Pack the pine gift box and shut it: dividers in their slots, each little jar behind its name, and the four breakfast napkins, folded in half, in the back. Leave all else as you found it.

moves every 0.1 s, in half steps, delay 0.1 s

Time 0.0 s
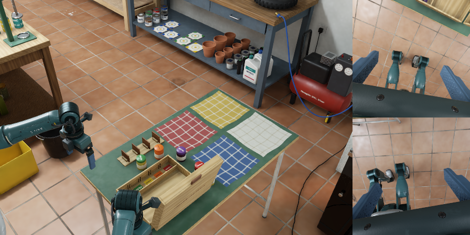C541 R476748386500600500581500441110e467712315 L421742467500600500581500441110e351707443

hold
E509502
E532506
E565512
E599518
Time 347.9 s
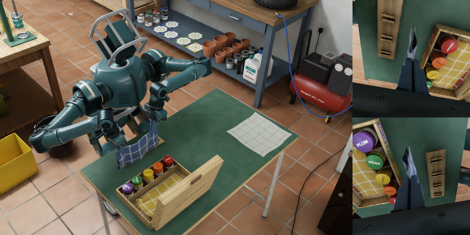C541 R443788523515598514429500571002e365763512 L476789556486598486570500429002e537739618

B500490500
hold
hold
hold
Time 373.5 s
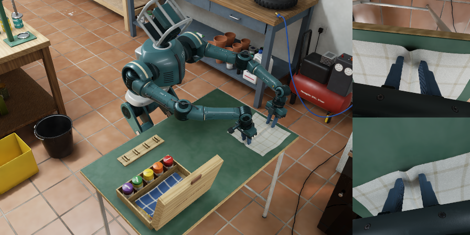C541 R598832587517598512440501580027e513777582 L634834617484598488559500419028e599771685

hold
R500508497500500500500
R500508497500500500495 L501510502498500501494
hold
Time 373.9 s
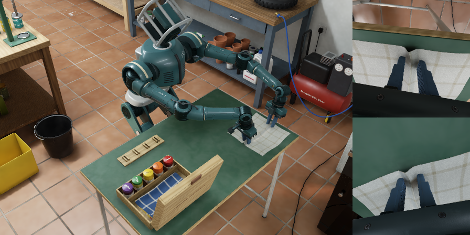C541 R598832587518598512440501580019e513777582 L634834618484598488559500419019e599771685

hold
hold
R500508497500500500495 L502510499503500500495
hold
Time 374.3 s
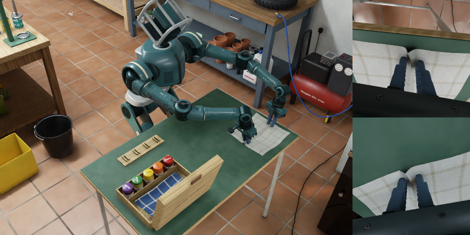C541 R598832587518598512440501580014e513777582 L634834618483598487559500419014e599772685

L502510499500500500500
R500510500 L500508500
hold
R502502499 L502502499
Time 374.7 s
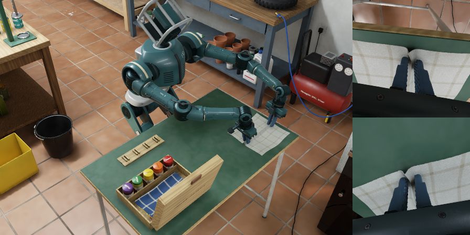C541 R598832587518598512440501580014e513777581 L634834618483598488559500419013e599772685

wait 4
R500504500 L500504500
R500506500 L500506500
hold
hold
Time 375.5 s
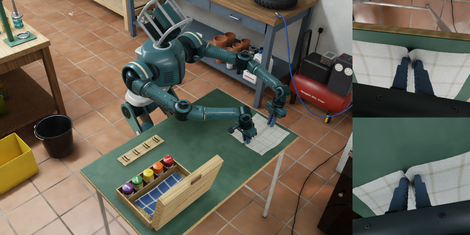C541 R598832587518598512440501580013e513777581 L634834617483598488559500419012e599771685

hold
R500506500500500500494 L502506499500500500494
R500506500500500500494 L502506499500500500494
L500506500500500500494
R502506499500500500495
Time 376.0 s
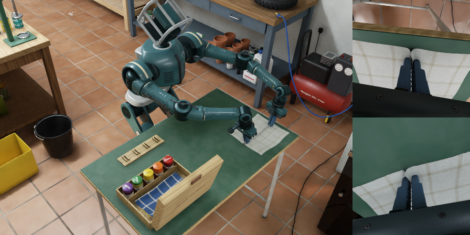C541 R598832587518598512440502580005e513777581 L634834617483598488559500419003e599771685

L500506500501500502495
hold
hold
hold
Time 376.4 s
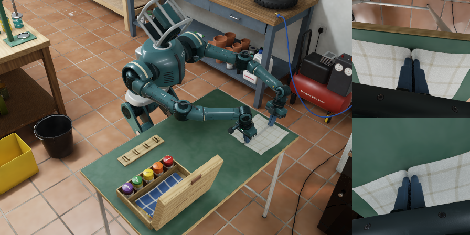C541 R598832587518598511440502580002e513777581 L634834617483598488559500419002e599772684

R500504500
L500504500
R500502500 L500502500
R500500500 L500500500
hold
R500498500
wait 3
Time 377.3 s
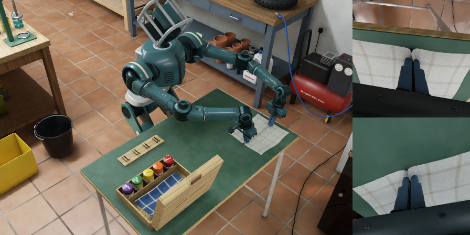C541 R598832587518598512440502580002e513777581 L634834617483598488559501419002e599771684

hold
R502496499 L500494500
R502490499500498500500 L500488500500498500500
R502480499501496502500 L500480500499496498500
R502470499501494502500 L498472501499494498500
R502458499500492500500 L498458501500494500500
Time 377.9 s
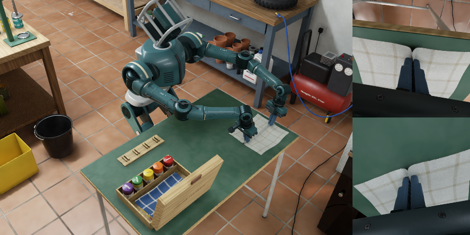C541 R598830587517598512439501579002e513776581 L634831617483598488560500420002e599770685

R502450499500492500500 L497448503500494500500
R502438499500492500500 L495438504500492500500
R502430499500492500500 L497430505500492500500
R500424500498492501500 L495424504501492502500
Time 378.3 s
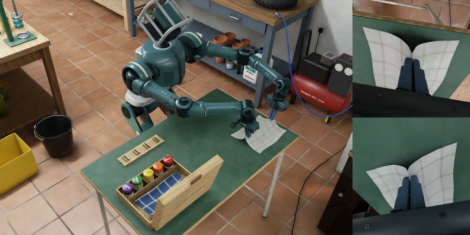C541 R599820586517598513435501576002e514771582 L633821618484598487564500423002e601765689

R500426500498494501500 L493424504500492500500
R496426498500494500500 L490424504500494500500
R490426498499494498500 L487426503500494500500
R482426495 L480426499499496498500
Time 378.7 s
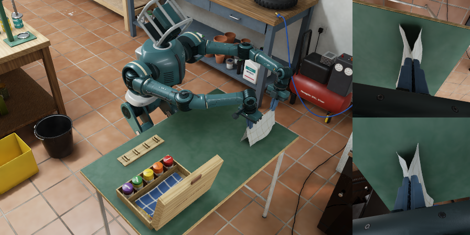C541 R598804586516598513431501572002e515762583 L632805619485598486568500427002e601758691

R475428493499498498500 L473428494497496497500
R466436485497500497500 L464434486496498498500
R458446476497500497500 L456444477496498498500
R453462464496500495500 L450462467496498495500
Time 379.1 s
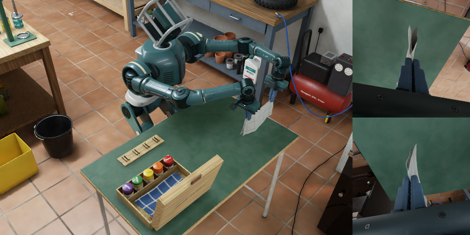C541 R593789585517598512430504571002e511756578 L627790618487598484570497429002e601751693

R448476455496498495500 L445476458496496495500
R445488450496498495500 L444486451496496495500
R445496447497498497500 L444492448496496495500
R447498445496498495500 L444496448495496494500
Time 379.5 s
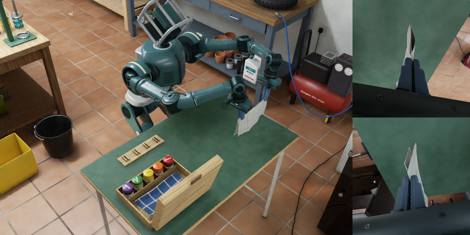C541 R583783576521597509430508571002e500755567 L616784610491598481572493430002e600748691

R447496445496498495500 L444498448493494495500e489488475
R445496447496498495500 L442496449495496497500
R445496447495498497500 L442496449495496497500
R447498445495498497500 L443496447496496495500
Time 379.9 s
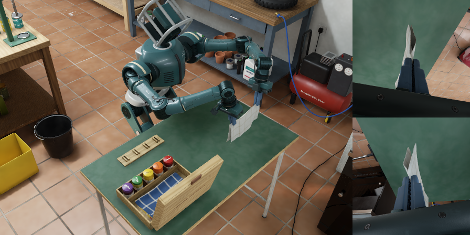C541 R571782564524597507429513569002e487756559 L604783599495597477573488433002e597746685

R447496445496498495500 L444496448495496494500
R447496445496500495500 L444494448495496494500
R447496445496500495500 L442496449496496495500
R448496447496498495500 L442496449495496497500
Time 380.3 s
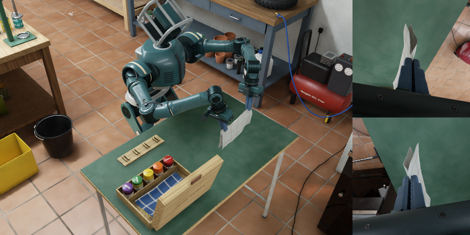C541 R560782553527596504429518568002e475758553 L592782588499596474575483436002e593744677

R447496448496498495500 L447496451493494495500
R452496454495498497500 L453494456
R460496461 L459496462496496495500
R470498468497500497500 L465498469
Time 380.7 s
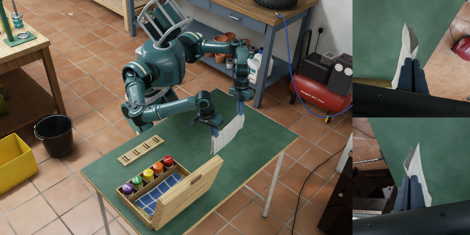C541 R550781542530595501429522567002e464759551 L580782578503596471576479439002e587743668

R475498474 L473498476497498497500
R483498483499500498500 L483498483
R489500488 L489500491
L496500495
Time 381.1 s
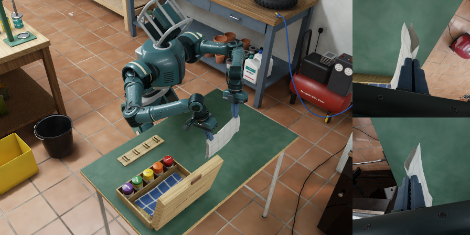C541 R544780537532595500429524566002e459759550 L574781573505595469577476441002e583742663

hold
hold
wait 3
B500499500
B500496499
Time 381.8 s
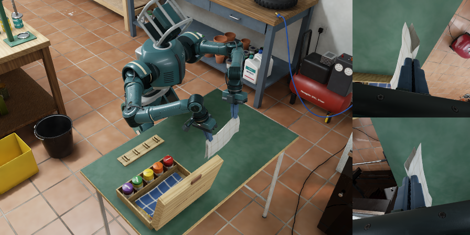C541 R544780536532595500429524566002e458759550 L574781572505595469577476441002e582742663

B499492499
R499500498 B499488498
B499484497
B499479496
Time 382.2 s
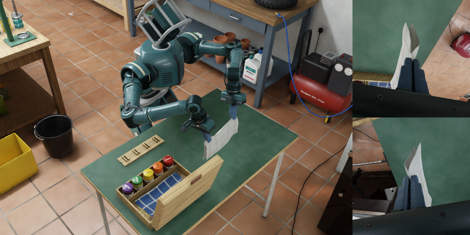C541 R541780534532595500429524566002e456759548 L572781570505595469577476440002e580742661

B498475496
B497472495
B497470494
B497467494
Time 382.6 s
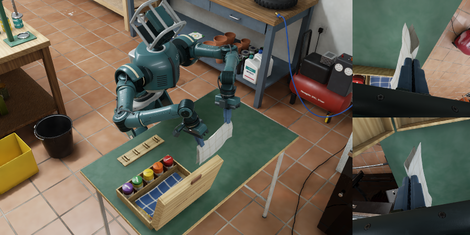C541 R532780526532595499430524567002e447759542 L563781562505595469576477439002e573742653

B498465494
B497463494
B497461493
B497461493
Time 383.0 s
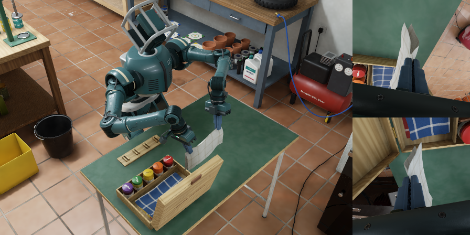C541 R519780515532595499431524569002e434759532 L551781550504595469575476438002e562742641

B497461493
B497461493
B497461493
B497462493
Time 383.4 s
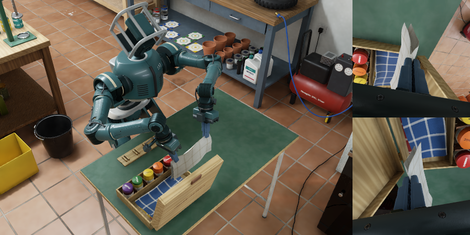C541 R504780503532595498433524570002e419759522 L536781537504595469574476436002e549742628

B497463493
B497465494
B497468494
B497471495
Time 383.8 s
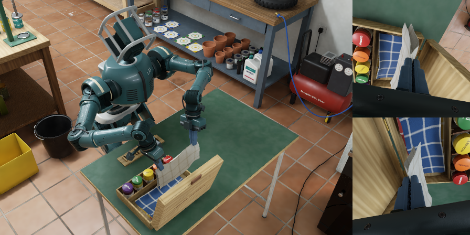C541 R489780492532595497434524571002e405759512 L522781525503595469572476435002e537742615

B498474495
B499477496
B499481497
B499486498
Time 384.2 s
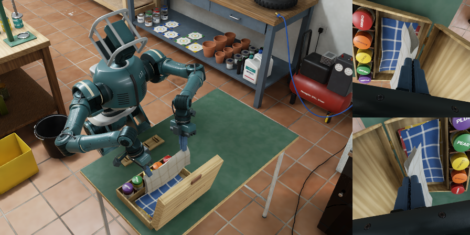C541 R478780484532595497435524572002e394759505 L511781517503595469571476434002e528742607

B499490498
B499494499
hold
hold
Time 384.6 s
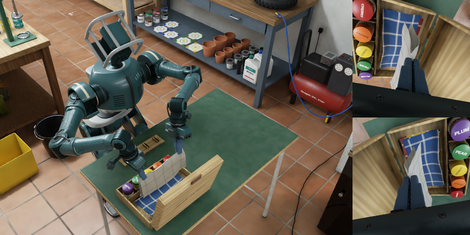C541 R474780480532595497435524573002e390759502 L507781514502595469571476434002e524742603

hold
hold
hold
hold
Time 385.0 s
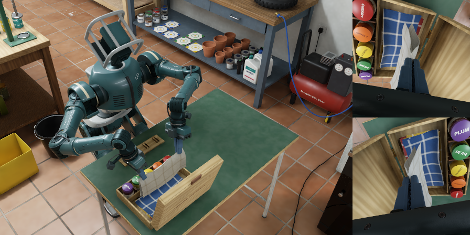C541 R474780481532595497435524572002e390759502 L507781514502595469571476434002e524742603

hold
hold
hold
R503500497 L503500497
R506500494499500499500 L506500494499500499500
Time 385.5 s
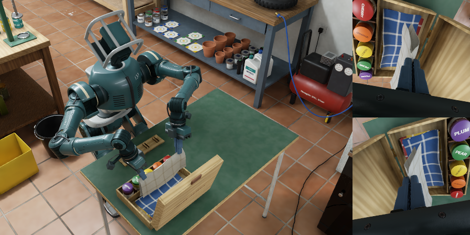C541 R474780481532595497435524572002e390759502 L507781514502595469571476434002e524742603

R511500488496500496500 L511502488497498497500
R518502484494502494500 L518502484494498494500
R525502477493502493500 L525502477493498493500
R532502469491502492500 L532502469491498492500
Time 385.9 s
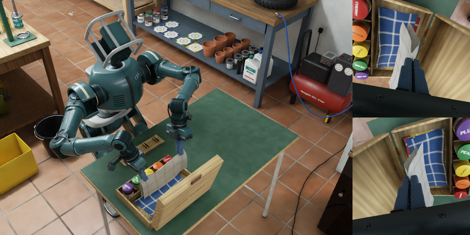C541 R476780478534594495436527572002e391760502 L509781511504594467571474435002e523742603

R537502464490502490500 L537504464491496492500
R541506459488504489500 L543504461490496490500
R543508458488504489500 L543506458488496489500
R540510458488504489500 L541508459488496489500
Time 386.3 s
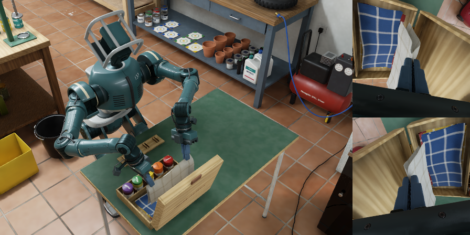C541 R484781471540591488440536571002e396760503 L517782504510592461571466438002e520744600

R536512462491502492500 L536512462491498492500
R530512468493502493500 L533512468493498493500
R525510474494502494500 L525512474494498494500
R518508478494502494500 L519508480494498494500
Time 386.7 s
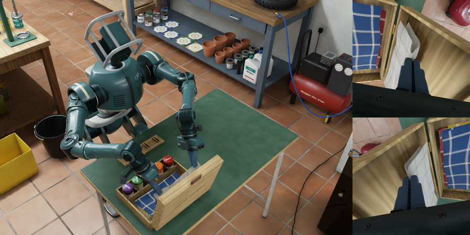C541 R491783464545588482443544570002e402761503 L525784496517588456570458442002e516747596

R512506487 L512506487
R507504493 L508502491
R504500496499500499500 L504500496499500499500
L501500499
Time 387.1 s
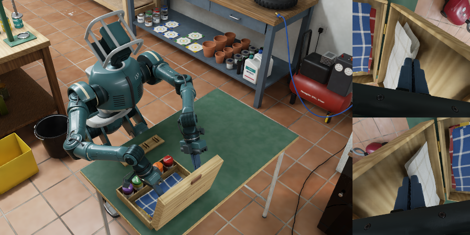C541 R494785460547586479445546569002e404762504 L528786493519587454569455444002e513748593

hold
hold
hold
hold
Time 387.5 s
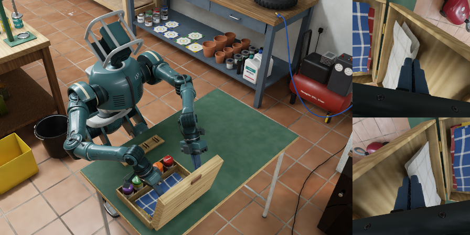C541 R495785460547586479445547569002e404762503 L528786493520586453569454444002e513748594

hold
hold
hold
hold
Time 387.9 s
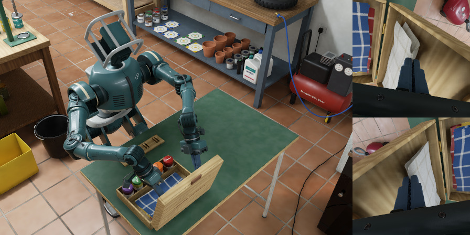C541 R495785460547586479445547569002e404762503 L528786493520586453569454444002e514748594

hold
R499504501 L500504500
R499510501 L499508501
R499518501 L497518503503500500500
R496526504501500501500 L496526504
R490532510503500503500 L490534510503502503500
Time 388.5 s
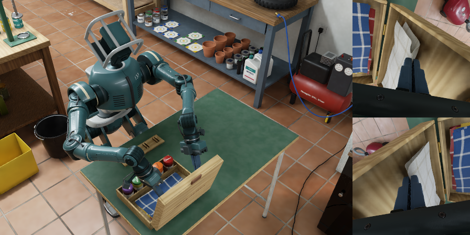C541 R494787461547586479445547569002e403763503 L528787494520586454569454444002e514749594

R485536516503500503500 L486536517504502504500
R479538522504498504500 L481538523506502506500
R477538525506498506500 L477538525506502506500
R475538526507498507500 L477538525506502506500
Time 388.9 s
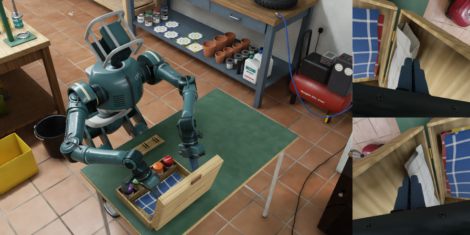C541 R491794463545587481444545570002e399766503 L525795497517588456569458442002e518751596

R477538525507498507500 L477538525506502506500
R477538525507498507500 L477538525507500507500
R477538525506498506500 L475538526507502507500
R475536526506498506500 L477536525506502506500
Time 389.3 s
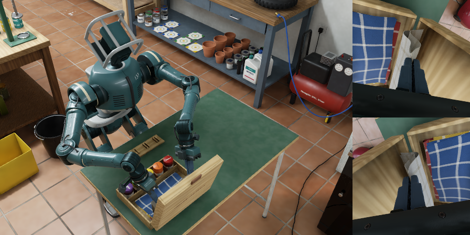C541 R486802469541590486441538571002e394769503 L520803502513591460570463439002e523754599

R475536526506498506500 L475536526506502506500
R477534528506498506500 L475534526506502506500
R474534528506498506500 L474534528506502506500
R474534528506498506500 L472534526506502506500
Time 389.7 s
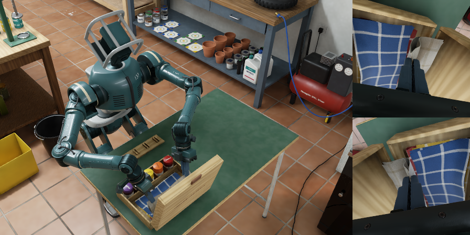C541 R481809474538592490438533571002e389772503 L515810507509593463571468437002e526757601

R474534528506498506500 L474534528506500506500
R474532528506498506500 L474532528506502506500
R472530529506498506500 L472530529506502506500
R472528529506498506500 L472528529506502506500
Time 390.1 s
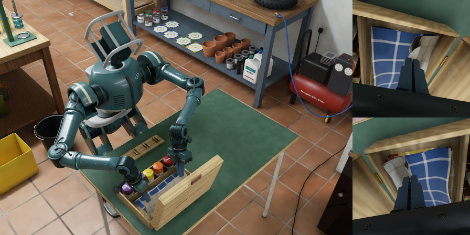C541 R476816480535594494436528572002e384775503 L509817513505594467571473435002e528759603

R472526529506500506500 L472526529506502506500
R475522526506500506500 L475522526506500506500
R479514522504498504500 L479516522504500504500
R488510516 L486510515
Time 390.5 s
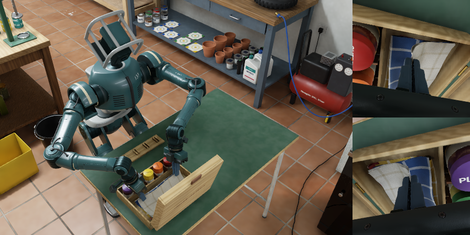C541 R470822486531595497435523572002e379776504 L504823519501596471571479433002e530761605

R490506510501500501500 L490506507501502501500
hold
L499500501
hold
